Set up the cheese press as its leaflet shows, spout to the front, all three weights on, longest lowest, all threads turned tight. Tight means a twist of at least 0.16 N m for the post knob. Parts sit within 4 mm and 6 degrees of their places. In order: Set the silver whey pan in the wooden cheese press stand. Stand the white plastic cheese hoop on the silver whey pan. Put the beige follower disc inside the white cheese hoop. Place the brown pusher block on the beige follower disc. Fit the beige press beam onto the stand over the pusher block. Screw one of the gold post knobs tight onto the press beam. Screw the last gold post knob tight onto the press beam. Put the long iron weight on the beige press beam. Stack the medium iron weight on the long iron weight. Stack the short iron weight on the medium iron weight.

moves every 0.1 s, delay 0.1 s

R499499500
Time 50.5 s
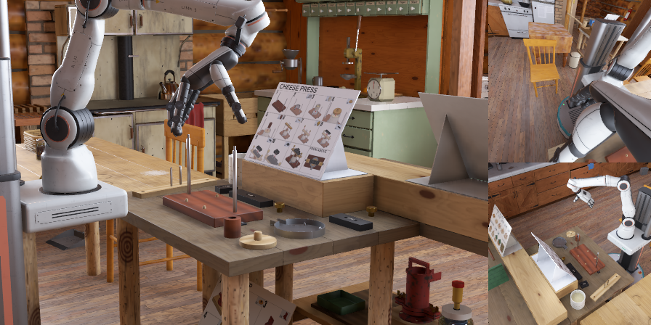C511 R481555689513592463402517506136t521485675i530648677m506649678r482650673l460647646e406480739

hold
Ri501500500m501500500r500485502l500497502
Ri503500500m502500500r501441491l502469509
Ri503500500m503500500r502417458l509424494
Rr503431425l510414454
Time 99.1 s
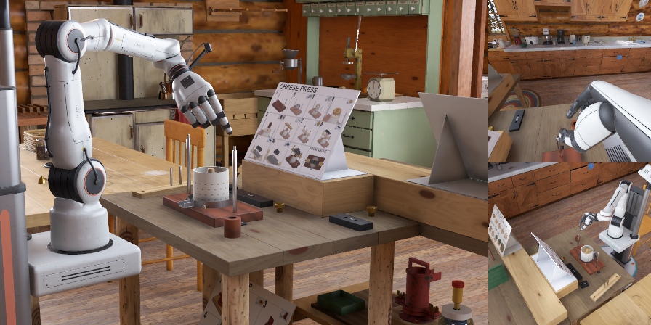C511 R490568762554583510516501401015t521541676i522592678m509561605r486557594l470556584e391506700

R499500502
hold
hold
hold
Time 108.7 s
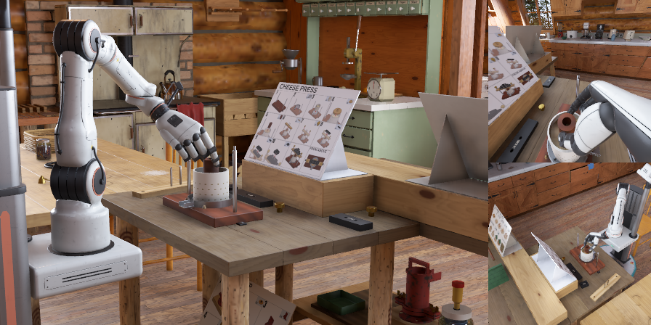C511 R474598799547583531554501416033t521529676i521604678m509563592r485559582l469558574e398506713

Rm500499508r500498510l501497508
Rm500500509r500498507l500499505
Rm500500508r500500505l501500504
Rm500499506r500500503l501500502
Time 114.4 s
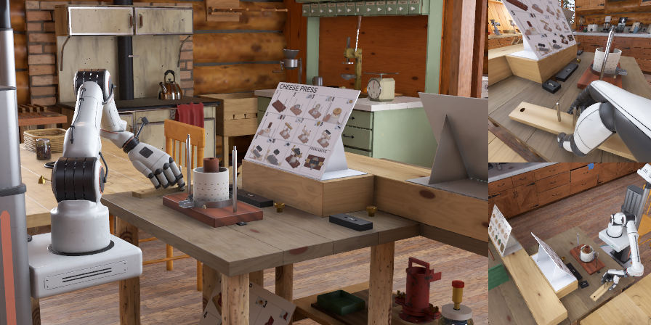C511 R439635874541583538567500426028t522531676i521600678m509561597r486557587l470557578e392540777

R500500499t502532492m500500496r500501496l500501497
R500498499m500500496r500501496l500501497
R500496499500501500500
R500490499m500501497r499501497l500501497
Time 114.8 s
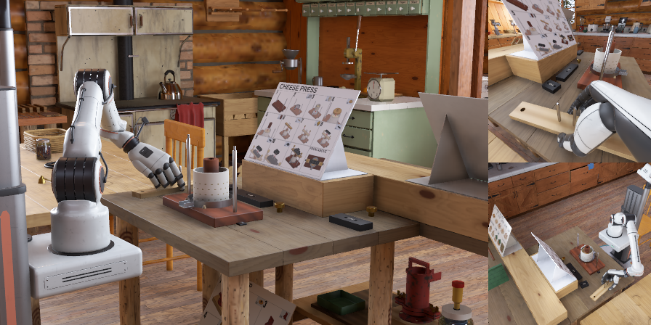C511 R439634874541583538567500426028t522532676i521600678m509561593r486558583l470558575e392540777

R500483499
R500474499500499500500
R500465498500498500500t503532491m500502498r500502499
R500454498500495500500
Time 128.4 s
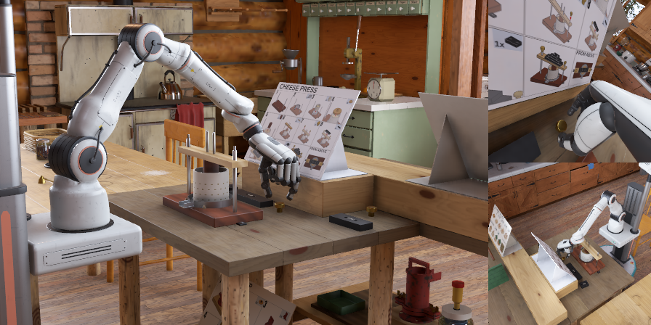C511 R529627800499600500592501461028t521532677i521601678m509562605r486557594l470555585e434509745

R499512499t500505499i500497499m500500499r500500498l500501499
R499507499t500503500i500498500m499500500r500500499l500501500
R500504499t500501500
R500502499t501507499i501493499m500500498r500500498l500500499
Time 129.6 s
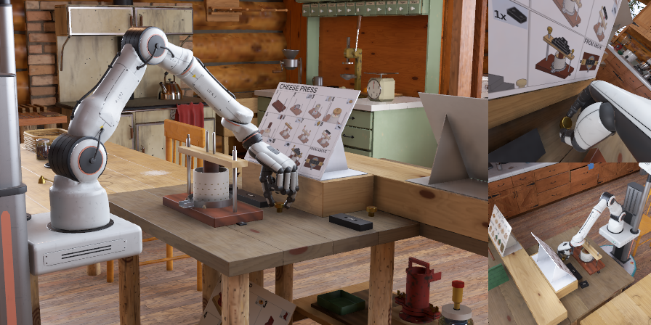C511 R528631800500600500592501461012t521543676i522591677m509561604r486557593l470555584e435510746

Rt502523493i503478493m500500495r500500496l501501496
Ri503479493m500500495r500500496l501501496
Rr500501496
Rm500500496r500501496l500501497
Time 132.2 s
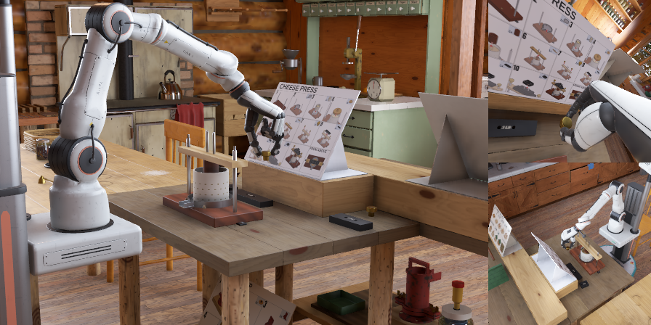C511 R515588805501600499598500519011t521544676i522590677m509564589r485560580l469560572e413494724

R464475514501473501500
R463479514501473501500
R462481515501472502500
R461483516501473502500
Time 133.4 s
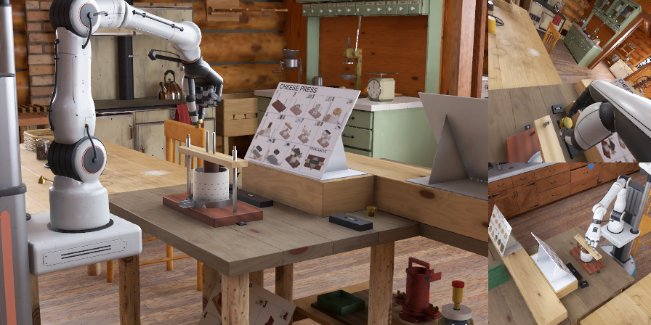C511 R458570828501600500526500596011t521545676i522590677m509564589r485560580l469560572e397491709

R486510505
R494507502t503523493r500501499
R498502500
hold
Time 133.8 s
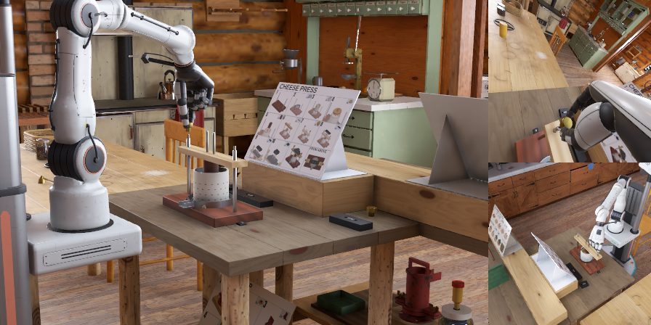C511 R456572829500600500526500597011t521545676i522590677m509564589r486561579l469560572e398491710

hold
R500500498501500501500
R501501497501500502500
R501502497
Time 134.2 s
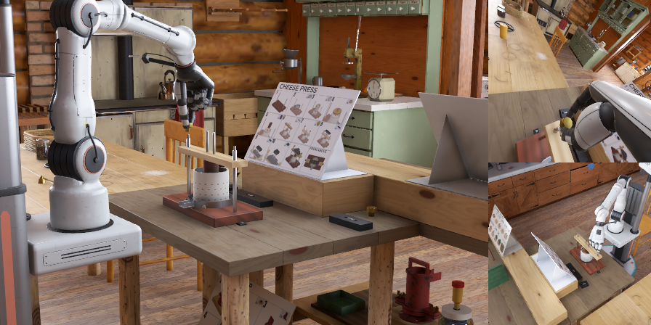C511 R456572829498600500526500597011t521545676i522590677m509564589r486561579l469560572e398491710

R501503498500500501500
R501504498500500501500
R500505498
R500505499
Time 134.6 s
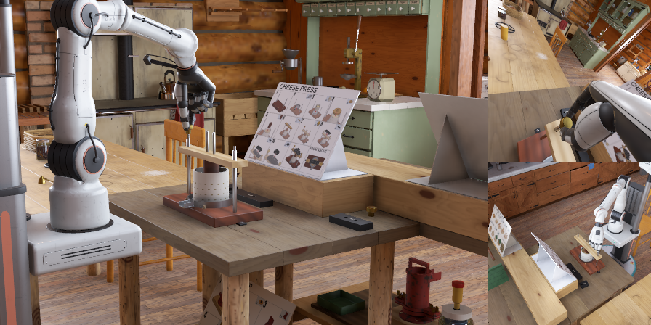C511 R456575828497600500525500597011t521545676i522590677m509564589r486561579l469560572e398491710

R500505499
R500504499
R500502499
R500499499
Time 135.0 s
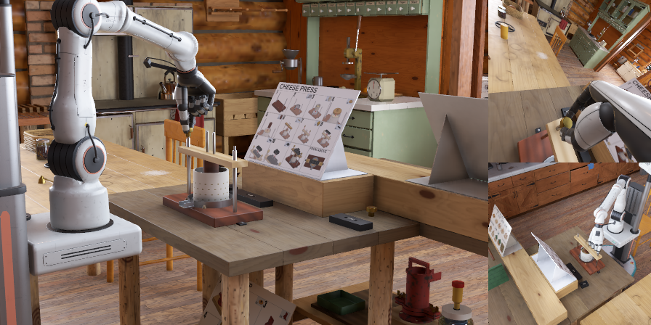C511 R456576828497600500526500597011t521545676i522590677m509564589r486561579l469560572e398491710

hold
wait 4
R500499499500510500500
R500499499500520500500
R499500499500523499500t504523493
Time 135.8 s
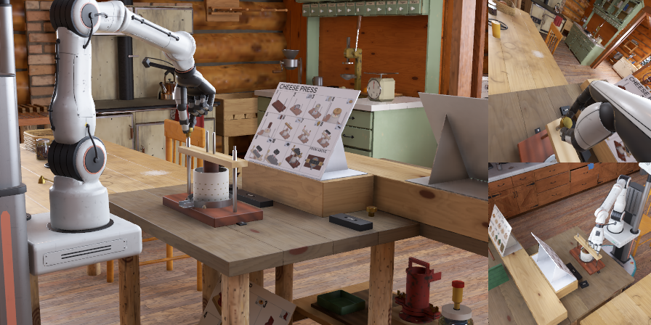C511 R456576828497600501539501592011t521545676i522590677m509564589r486561579l469560572e397491709

R499500499499523499500
R499499499499523500500
R499499499500524500500
R499500499500525499500
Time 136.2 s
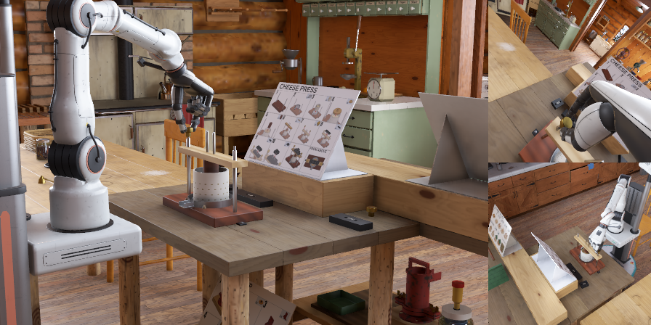C511 R456576828497600502572501569011t521545676i522590677m509564589r486561579l469560572e396491707

R499499499499524499500
R498500499498518499500t502511497i501489497
R496501499498505498500t499500500i500499500
R494501492498496498500t500499500i500501500
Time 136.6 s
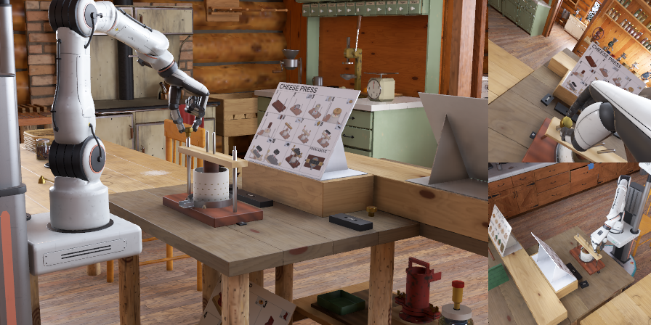C511 R456576828499600502584500554012t521545676i521591678m509564589r486561579l469560572e397491709

R493501482498493499500t500498500i500501500
R491502476499493500500t500499500i500496499
R488502475499492501500t500498500i501493498
R484502481499492501500t500492500i502494498m500499503r500499502l500499502
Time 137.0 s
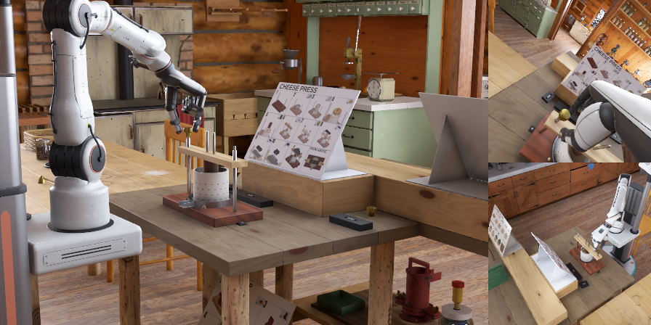C511 R453576819501600501578499563019t521543676i520602679m509564589r486561579l469560572e393491700

R479501490499492501500t501487500i503498498m500499508r500498506l501497504
R477501500499492501500t500491501i502499499m500498510r500498505l500499504
R479500509499492501500t500491501i502507501m500497507r500498509l501498507
R488501516499492501500i501511501m500498506l501499504
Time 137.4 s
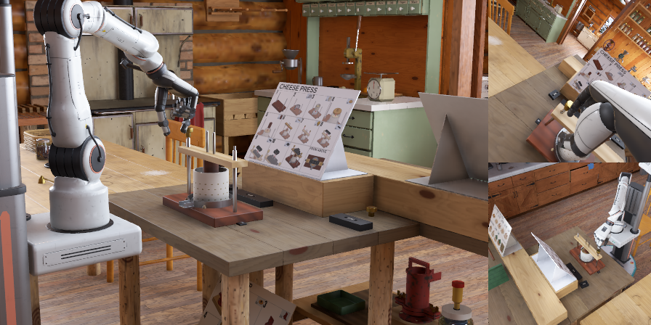C511 R445576819501600501572499570027t521531677i522598677m509561599r486558586l469557577e392492696

R500502519499491501500i501512501m499501506r500499507
R511501517500491501500t501498500i500511501r500500503l501500502
R518500510500493501500i499506501r500500503
R518499501501493501500i498500500m500500501l500500502
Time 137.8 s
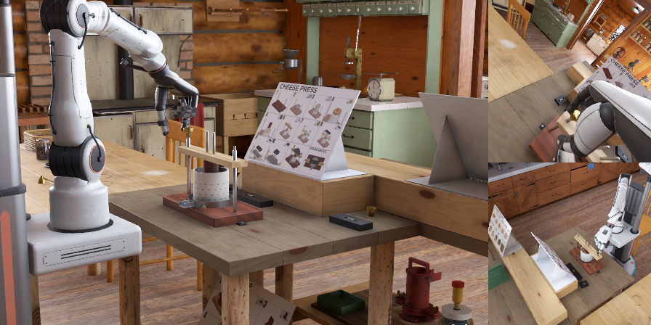C511 R449577826500600499562501578038t522527677i522611678m508562605r486557593l470556582e394491703

R515500491501493500500i499495500l500500502
R513499485501493500500l500500502
R512500482500493500500i500494500
R509500481500493500500i499490499l501499501
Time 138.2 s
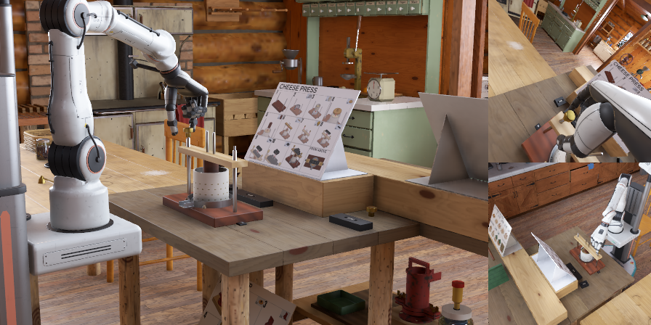C511 R455576821500600500553500585040t522527677i521615679m509562605r486557594l469556584e393491701

R503501480500493500500i500488499l501499501
R494501481500493500500i501486499
R486500485500493501500i502485499
R481500494499493501500i503485499
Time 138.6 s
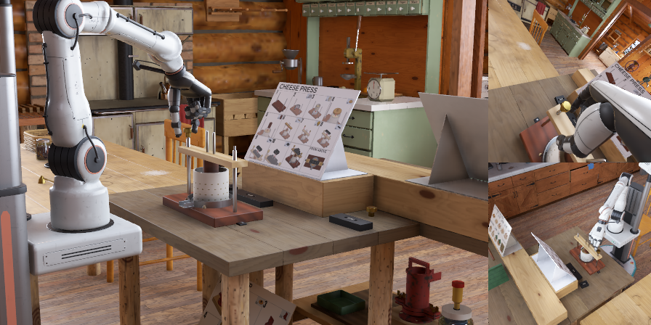C511 R454576815500600501546499589036t522527677i519607678m509561605r486557594l470555584e389492696

R478501503499492501500i503490499
R482501512499491500500
R493501519499492501500i500503500
R503500521500492501500i499507501
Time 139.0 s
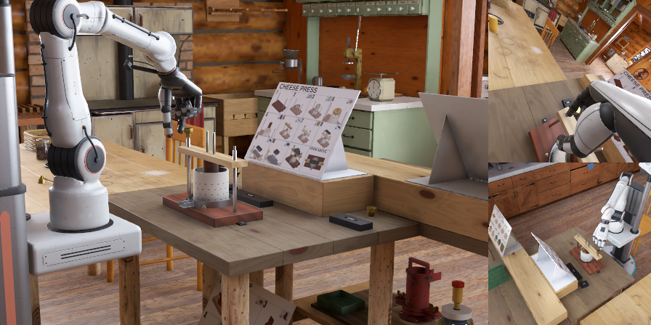C511 R447577819500600500536500593032t522527677i522598677m509562605r486557594l470555585e391492698

R511500516500492501500i499508501
R516500506501493501500i499508501
R519500497501493500500i499507501
R520500490501493500500i498505500
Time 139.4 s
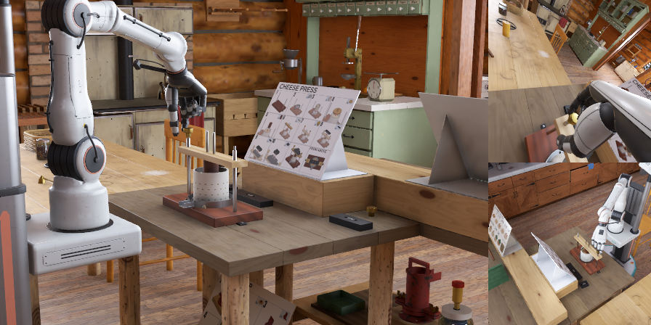C511 R452577824500600500524500597037t522527677i522610678m509562605r486557594l470555585e395491705

R519500488500494500500i498499500
R515500486500494500500i498494500
R509500483500493500500i500490500
R502501481500493500500i501489499
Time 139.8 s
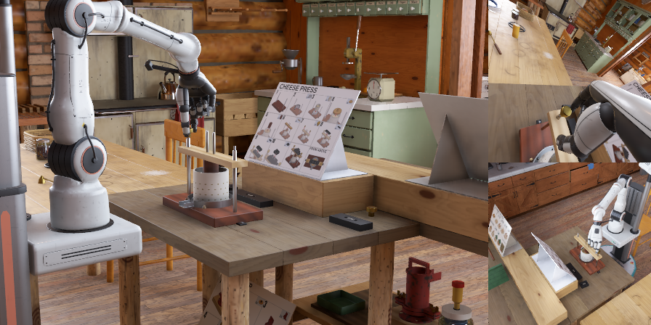C511 R459577819500600501514499599040t522527677i519615679m509562605r486557594l470555585e395491706

R493501482499493501500i502487499
R484500487499493501500i503487499
R477500495499492501500i503489499
R476501505499491501500
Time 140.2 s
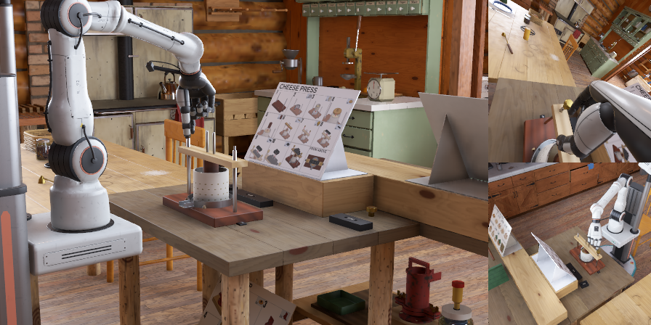C511 R455577814500600501505499600032t522527677i522599677m509561605r486557594l470555585e393491703

R485501515499492501500i501502500
R495501520500492501500i500502501
R505500519500492500500i500504501
R512500512500493500500i499506501
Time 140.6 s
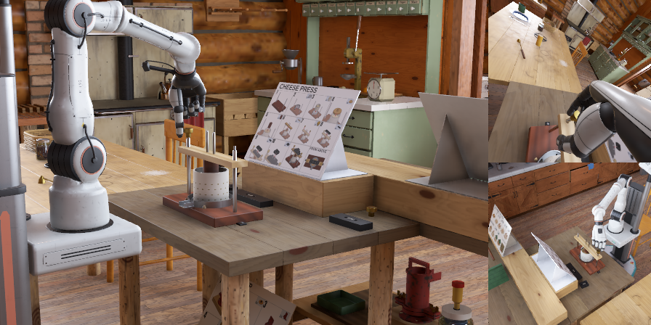C511 R451577821500600500493500600032t522527677i523599677m509562605r486557594l470555585e397491709

R518500504501493501500i498508501
R518500498501495500500i497506500
R512500496
R504500496500500500500i498495499
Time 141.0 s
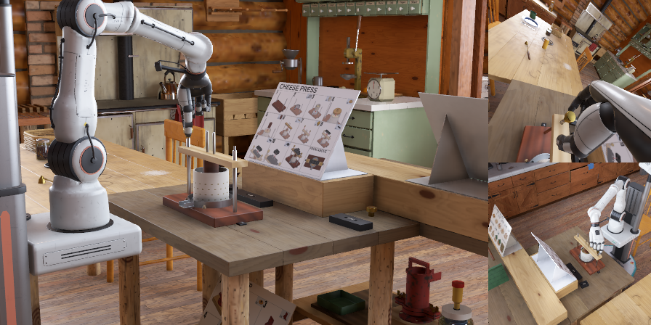C511 R457577823500600500485500599039t522527677i521613678m509562605r486557594l470555585e401491713

Ri499493500
Ri500491500
Ri501489500
Ri501488499
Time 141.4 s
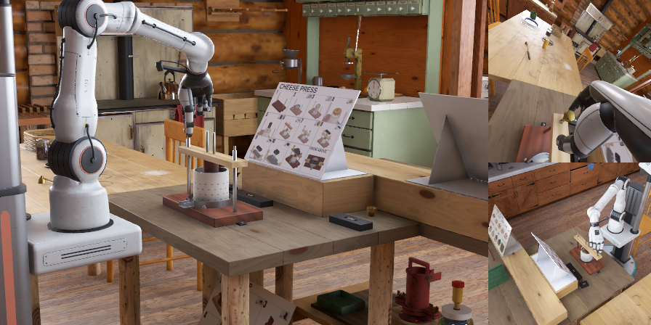C511 R457577823499600500485499599039t522527677i520613679m509562605r486557594l470555585e402491713

R502500497i501487499
R508500495500499500500i501486498
R515500493500498500500i501485498
R516500488499497500500i502484498
R511500483499497500500i502482498
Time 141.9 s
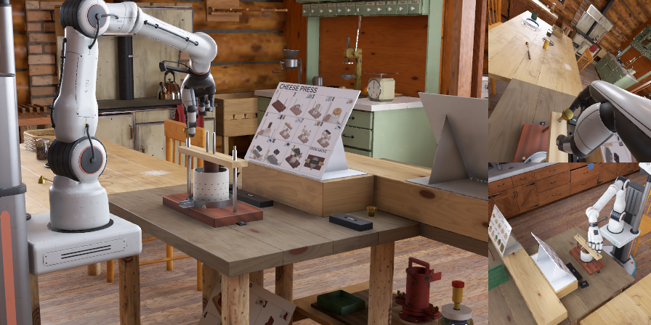C511 R461577822500600501483499598039t522527677i520611678m509562605r486557594l470555585e404492715

R502500479500496500500i503483498
R492500480500496500500i503487499
R484500485500496500500i502496500
R479499493499496500500i500504501
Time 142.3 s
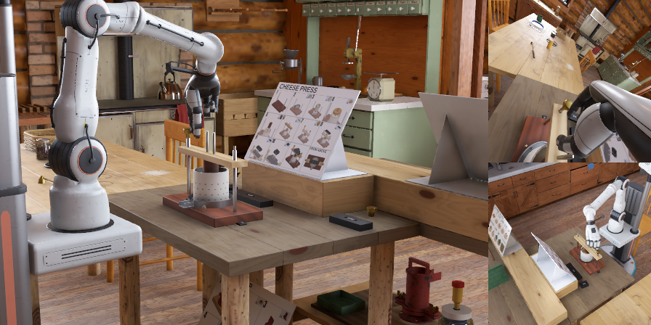C511 R461577815500600501478499598030t522527677i523595676m509561605r486557594l470555585e401491712

R480499504499496500500i499510501
R485500514499496501500i498510501
R494500518500496501500
R503500518500497500500i499506501
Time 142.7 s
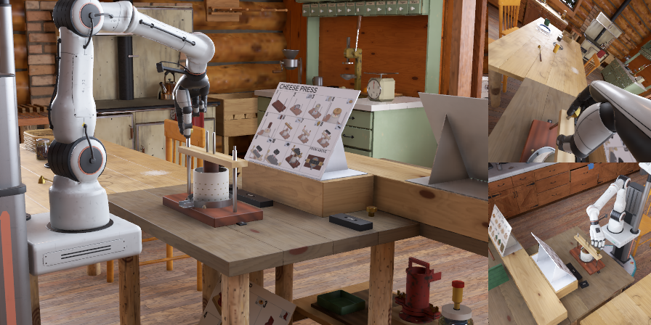C511 R453577819499600500471500596033t522527677i522601677m509562605r486557594l470555585e401491713

R512499513500497500500i498507501
R519500505501497500500i498507501
R522500500501497500500i498502500
R521500497500497500500
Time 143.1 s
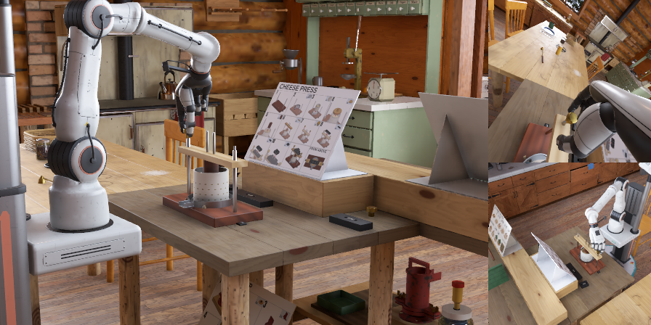C511 R457577823499600500467500594040t522527677i521614679m509562605r486557594l470555585e407492719

R519500492500497500500i499492499
R514500486500497500500i500490499
R506500482500497500500i501488499
R498500480500497500500i503486499
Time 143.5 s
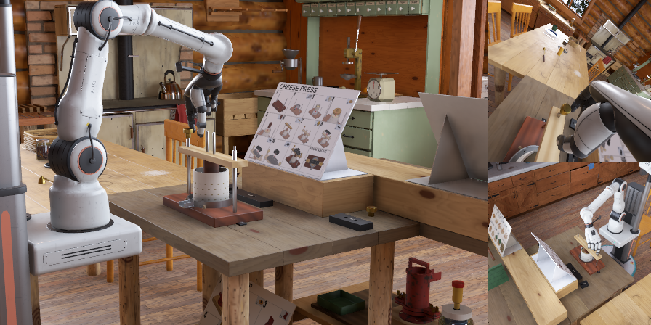C511 R465577820499600500462499592040t522527677i518614678m509562605r486557594l470555585e409493720

R487500481500496500500i503486499
R477500486499495500500i503490499
R476500500499495500500
R481501511499495500500i501502501
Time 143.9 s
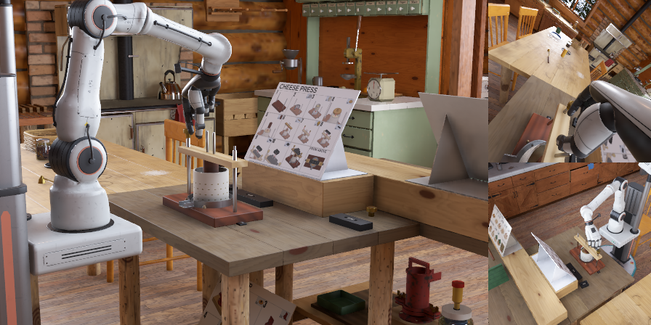C511 R458577815500600501457499590032t522527677i522599677m509561605r486557594l470555585e405492716

R490500517499495501500i499506501
R499500518500496501500i499508501
R509500514500497500500i498508501
R517500508501497500500i498508501
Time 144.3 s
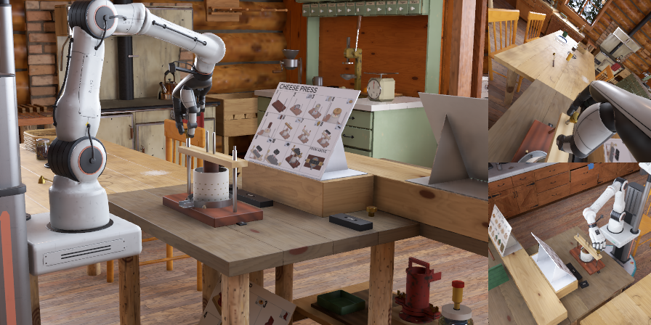C511 R455578821499600500452500588034t522527677i523604678m509562605r486557594l470555585e409493721

R521500504501497500500i498503500
R522500501500497500500i498498500
R520500495500497500500i499493500
R517500489500497499500i500490500
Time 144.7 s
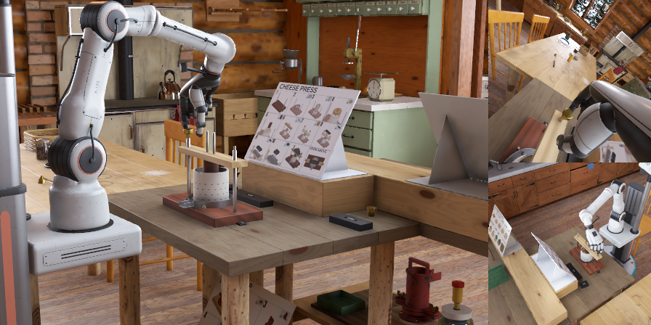C511 R463578824499600500447500585040t522527677i520615678m509562605r486557594l470555585e415495726

R509499483500497499500i501488499
R500500479500497500500i502487499
R490500479500496501500i503487499
R480500482499495501500i503491499
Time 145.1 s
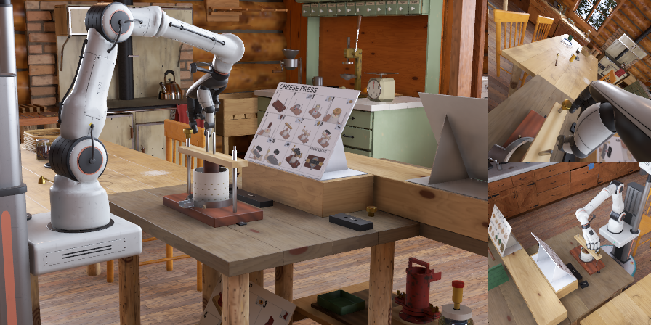C511 R467578818500600501444499583036t522527677i520606678m509561605r486557594l470555585e414494723

R476500495499495500500i502498500
R479500507499495500500i501502500
R487500515499495500500i499505501
R495500518500496500500i499508501
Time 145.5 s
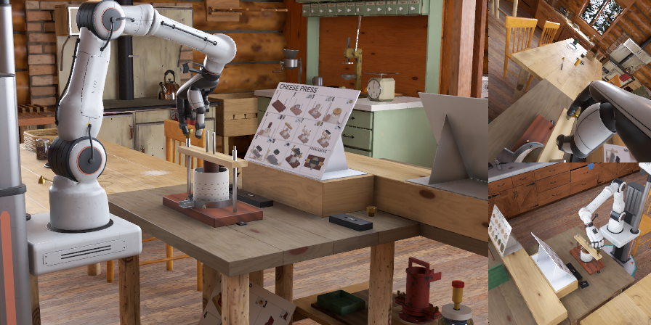C511 R458578818500600500438500579032t522527677i523599677m509562605r486557594l470555585e412494723

R506500515500497501500i498509501
R514499512501497500500i497514502
R515500509i496517502
Ri493518502
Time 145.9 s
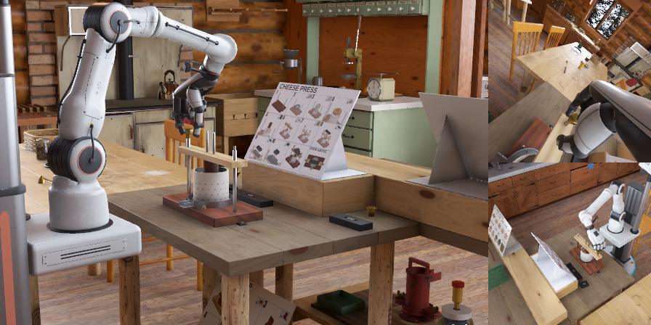C511 R458578822498600499433499574031t522527677i527598677m509562605r486557594l470555585e416496728

R511500507i491518501
Ri490518501
R506501503i493505499
R492498495500500501500i497499499
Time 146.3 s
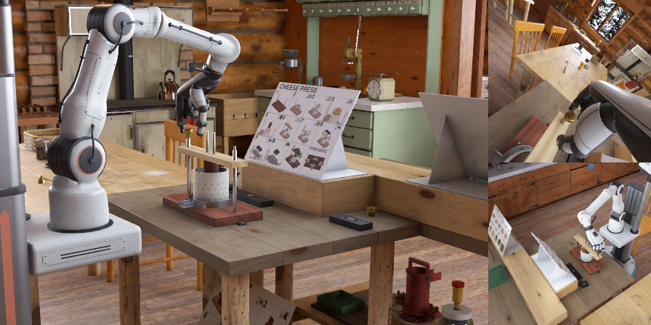C511 R461578824499600500434500575041t522527677i518617679m509562605r486557594l470555585e417496729

R481494490500498501500i501492500
R484485492i503490500
R494477498i503491500
R504481509500501500500
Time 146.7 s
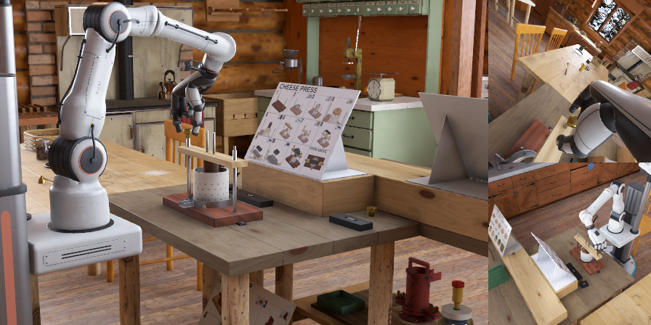C511 R455574822499600500432499574038t522527677i520609678m509562605r486557594l470555585e413495725

R508492518500503500500
R507499515
R503501505
R500510499
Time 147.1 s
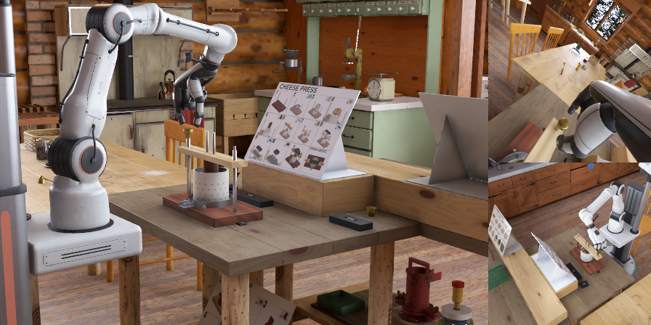C511 R457571827499600499434500575036t522527677i521607678m509562605r486557594l470555585e416496729

R500521498
R500518499
R500507499
hold
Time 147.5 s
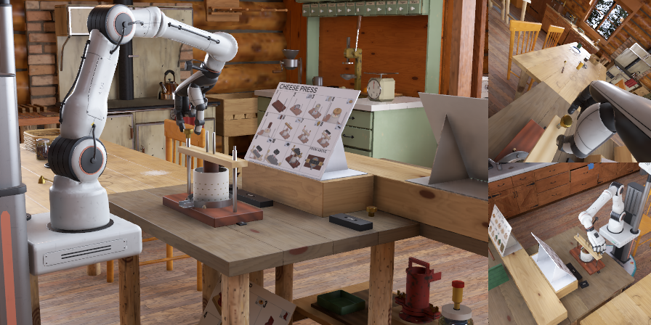C511 R458577827499600500434500575036t522527677i521607678m509562605r486557594l470555585e416496730

hold
R497499501
R496500503
R497500502500500499500
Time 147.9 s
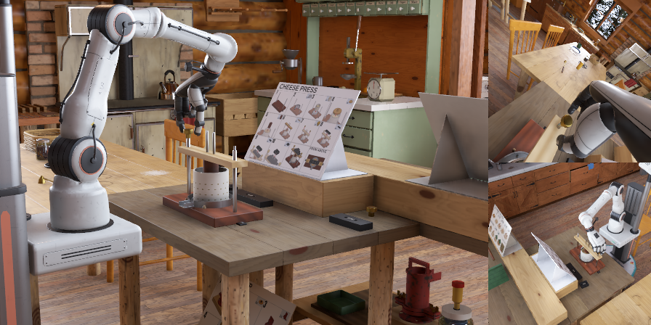C511 R457578828499600500434499575036t522527677i521607678m509562605r486557594l470555585e416496730

hold
hold
Rt500502500i500496500
Rt500504500i500494500
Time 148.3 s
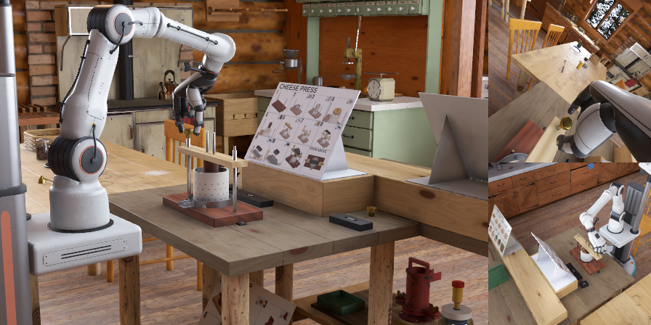C511 R456578829500600500434500575036t522527677i521606678m509562605r486557594l470555585e416496730

Rt500505500i500494500
Rt500505500i500494500
Rt500504500i500494500
Rt500504500i500494500
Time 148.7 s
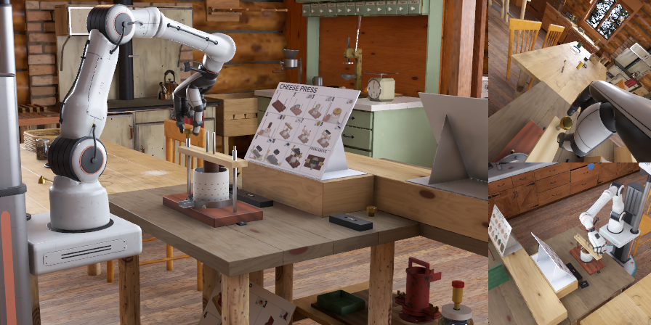C511 R456578829500600500434500575025t522533677i522598679m509562605r486557594l470555585e416496730

Rt500504500i500494500
Rt500505500i500494500
Rt500505500i500493500
Rt500505500i500493500
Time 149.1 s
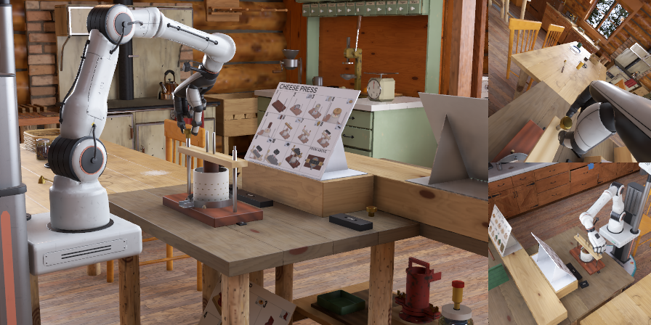C511 R456578829500600500434500575018t522538677i522592679m509562605r486557594l470555585e416496730

Rt499505500i499498499
Rt499505500
Rt500505500
Rt500504499i501492499
